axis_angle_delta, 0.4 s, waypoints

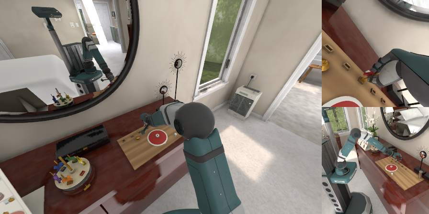R 638 282 60, 32 -2 -95, 77 60 25, 8, tips 15 36 125, 21 59 125, 4 59 126. Base. Camera 27 174 675, 80 0 -60, 0 -100 0

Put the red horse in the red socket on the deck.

position: -5.5 4.2 3.2; rotation: -0.01 -0.01 1.00 5.9; gripper: 0.0; thumb: 0.1 1.2 -0.3; index: 0.0 -0.6 -0.2; middle: 0.0 -0.5 -0.2
base: 0.0 0.0 0.0
